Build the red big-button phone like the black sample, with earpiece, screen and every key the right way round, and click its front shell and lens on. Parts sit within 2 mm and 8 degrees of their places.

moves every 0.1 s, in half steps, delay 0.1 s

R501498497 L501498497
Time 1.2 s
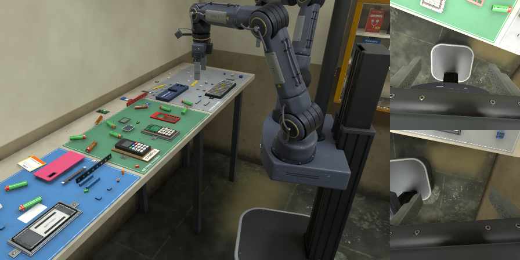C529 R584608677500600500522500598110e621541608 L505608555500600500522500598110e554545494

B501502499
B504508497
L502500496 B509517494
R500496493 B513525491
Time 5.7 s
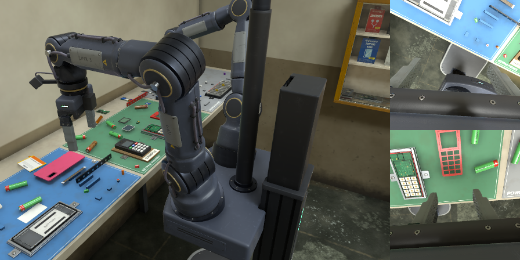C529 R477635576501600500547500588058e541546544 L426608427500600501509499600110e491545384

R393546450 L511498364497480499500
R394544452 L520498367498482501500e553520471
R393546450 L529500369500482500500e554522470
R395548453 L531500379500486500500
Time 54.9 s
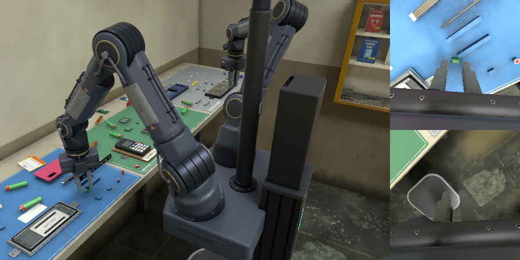C529 R542631583500600500589500546015e575544518 L412666450500600500592500539023e457547428

hold
L502504499
L502510499
L502516499
L500516500
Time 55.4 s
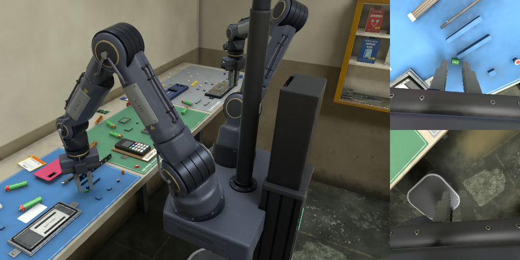C529 R542631583500600500589500546015e575544518 L412667450500600500592500539023e456548429

L500510500
hold
hold
hold
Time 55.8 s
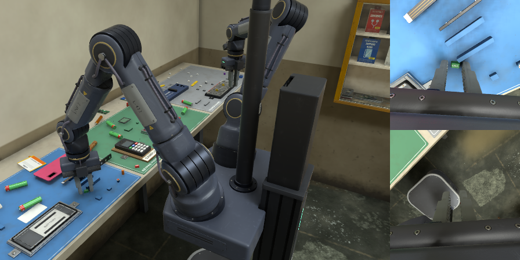C529 R542631583500600500589500546015e575544518 L412670450500600500592500539023e455549430

L502498499500500500489
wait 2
L501500497
hold
L502500499500500500497
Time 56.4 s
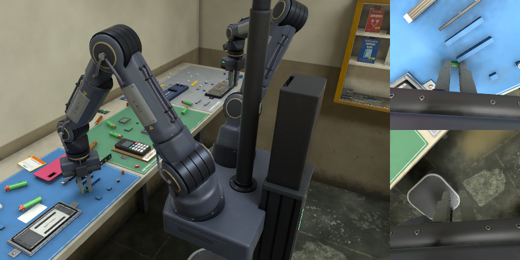C529 R542631583500600500589500546015e575544518 L412670450500600500592500539013e455549430

hold
L502500499500500500496
L502490499500500500508
L503472501
L511452516500496500500
L527436547500490500500
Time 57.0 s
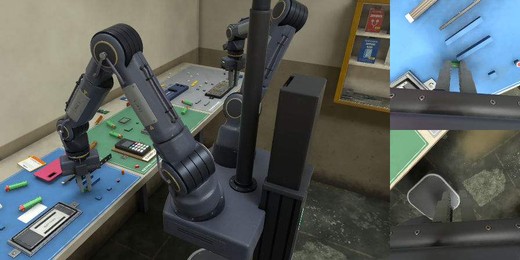C529 R542631583500600500589500546015e575544518 L412667450500600500592500539012e456548429

L544440579500484500500
L556462600500478500500
L563484610500474500500e536496560
L564494614502474499500e535502573
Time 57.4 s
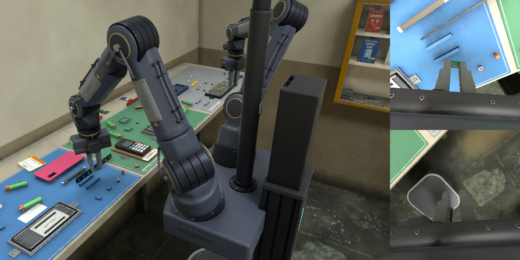C529 R542631583500600500589500546015e575544518 L420656465500600500587500549013e466544431

L563498612502474499500e534508571
L564500614502474499500e535514573
L563500612500474500500
L564500614500474500500
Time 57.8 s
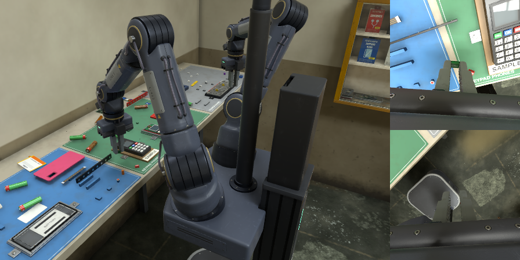C529 R542631583500600500589500546015e575544518 L434656490500600500576500565013e474545447

L564500614503474501500
L563498612503476501500
L563500612502474499500
L563502610502474499500
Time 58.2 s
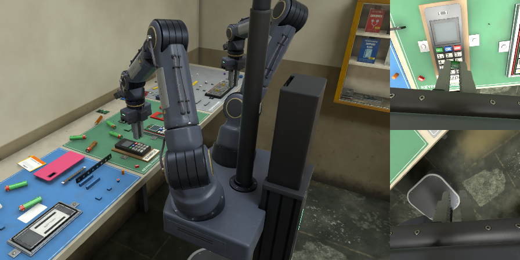C529 R542631583500600500589500546015e575544518 L448656515500600499562501579013e483551463

L561510606502478499500
L551520591501484502500
L535526566503488501500
L520528532
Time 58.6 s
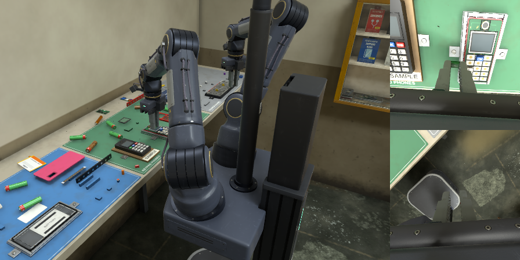C529 R542631583500600500589500546015e575544518 L460658537500600499548501588013e490561476

L507522510502498499500e507516517
hold
hold
hold
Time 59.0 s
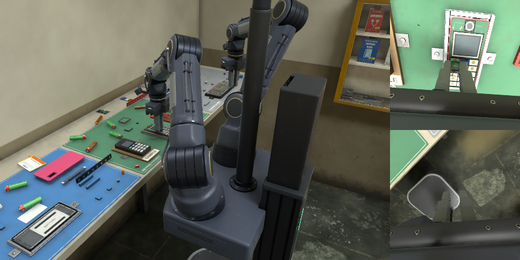C529 R542631583500600500589500546015e575544518 L463663542500600500546500589013e491565481

hold
hold
L501504497
L501508497
L499508496
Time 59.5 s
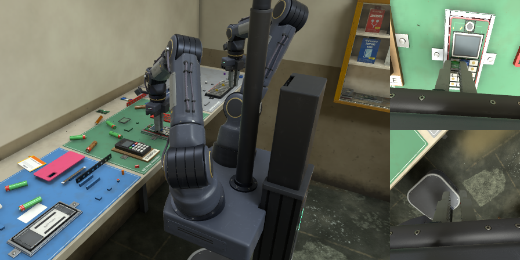C529 R542631583500600500589500546015e575544518 L463664542500600500546500589013e491565481

L501506497
hold
hold
L501498497
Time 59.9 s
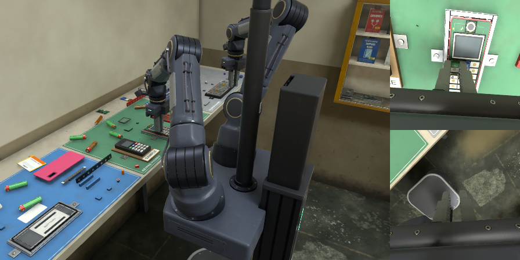C529 R542631583500600500589500546015e575544518 L462665542500600500546500589013e491565481

hold
L501498497500500500510
hold
hold
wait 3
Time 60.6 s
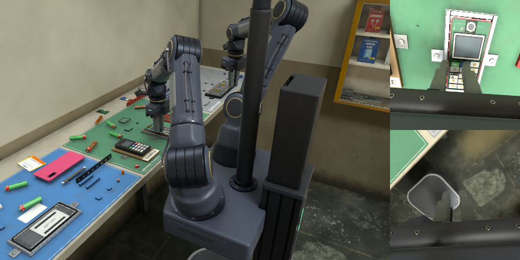C529 R542631583500600500589500546015e575544518 L462665542500600500546500589023e491565481

L501496497
L501484494
L498468487500502500500
L488460455500512500500
L479462420500524500500
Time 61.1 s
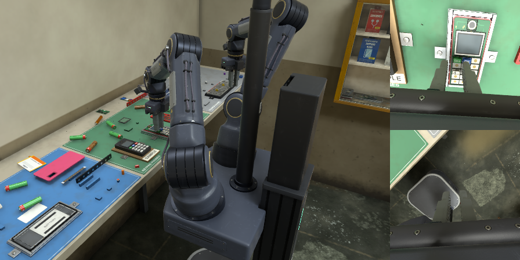C529 R542631583500600500589500546015e575544518 L462660540500600500547500588023e491563480

L471474394500534500500
L468486383500540500500
L468494379500544500500
L468498376500546500500
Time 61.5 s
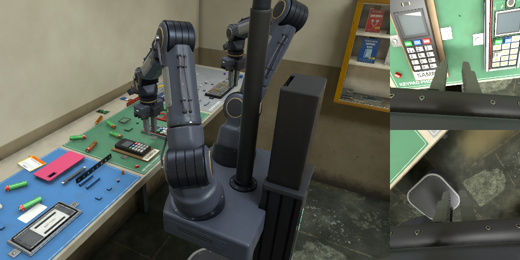C529 R542631583500600500589500546015e575544518 L456656518500600500568500573023e486552465

L469506381498544501500
L470514385498542501500e474478433
L474530406498536501500
L480542429500526500500
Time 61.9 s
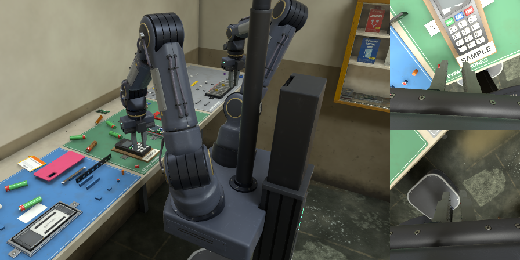C529 R542631583500600500589500546015e575544518 L449658493500600500588500548023e479544448

L491542458500514500500
L498530482
L499516496
hold
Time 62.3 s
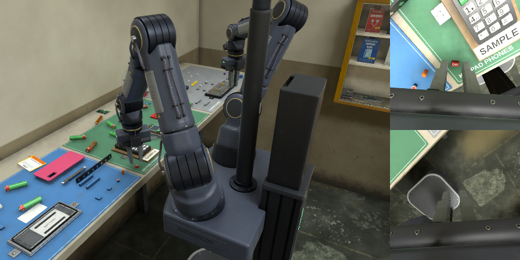C529 R542631583500600500589500546015e575544518 L447666486500600500592500539023e474545446

hold
hold
L502508499500502500497
L503516501500506500500
L503518501
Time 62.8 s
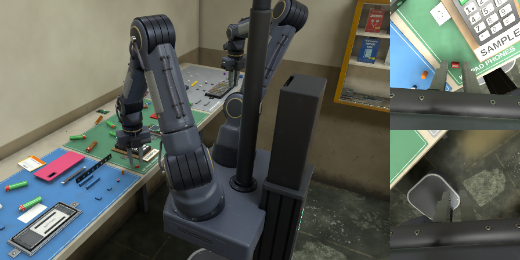C529 R542631583500600500589500546015e575544518 L447667486500600500592500538023e473545447

L502514499
hold
hold
hold
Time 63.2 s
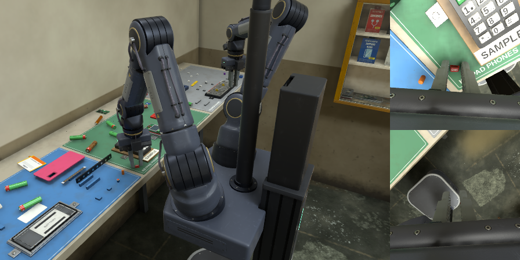C529 R542631583500600500589500546015e575544518 L447670486500600500593500537020e472547450

hold
hold
L499500498500500500492
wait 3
L502488499500500500497
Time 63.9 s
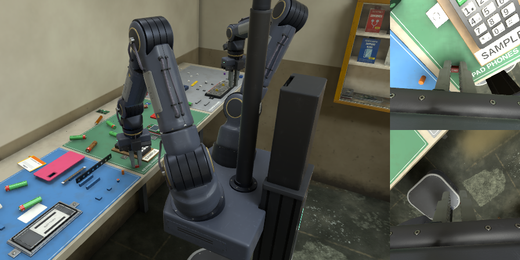C529 R542631583500600500589500546015e575544518 L447670487500600500593500537013e472547450

L502470499
L508450522500494500500
L517436556500482500496
L527442593500470500508
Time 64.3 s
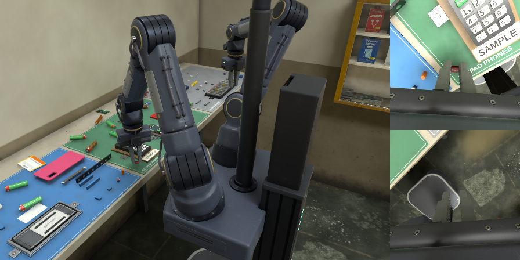C529 R542631583500600500589500546015e575544518 L448664488500600500592500538013e475545447

L533466615500462500500
L536486626500456500500
L535496629503454501500e544544589
L535500629503454501500
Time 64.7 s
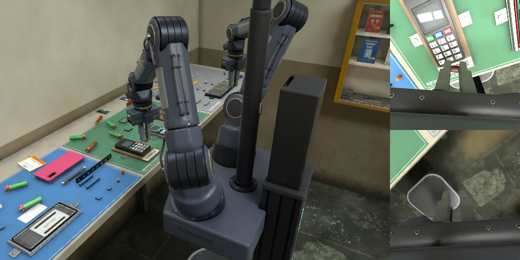C529 R542631583500600500589500546015e575544518 L454656512500600499579501562013e483548458

L537502632503452501500
L534508620502458499500
L530518608502468499500
L522526577502480499500
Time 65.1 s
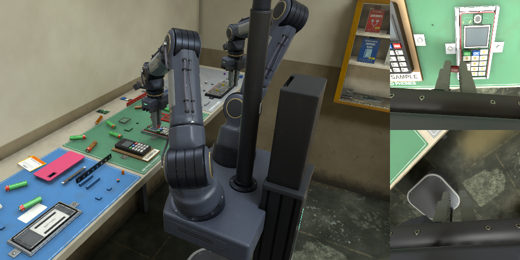C529 R542631583500600500589500546015e575545518 L462657539500600499554500584013e491561477

L511530541
L502524513
L498510501501500502500
hold
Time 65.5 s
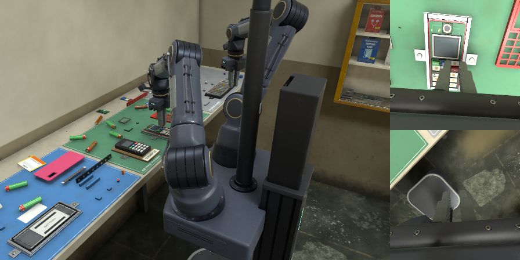C529 R542631583500600500589500546015e575545517 L465662551501600500546500589013e491570485

L501498497
hold
L501502497
L501506497
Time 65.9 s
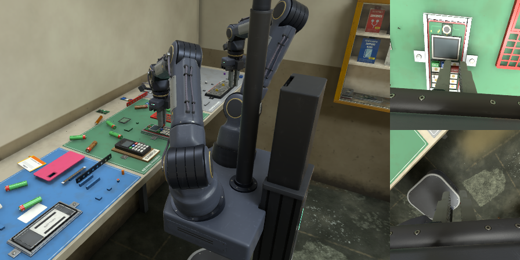C529 R542631583500600500589500546015e575545518 L465663551500600500546500589013e492570485

L501508497
L501506497
L501504497
hold
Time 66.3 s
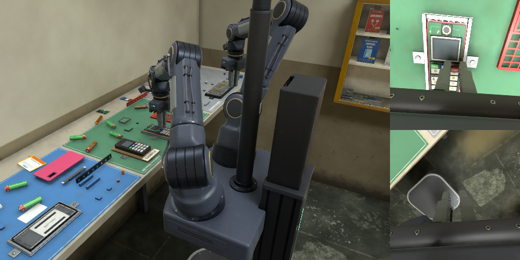C529 R542631583500600500589500546015e575545518 L465665551500600500546500589013e491571486

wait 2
L499498498500500500510
L499498498500500500507
L501500497
hold
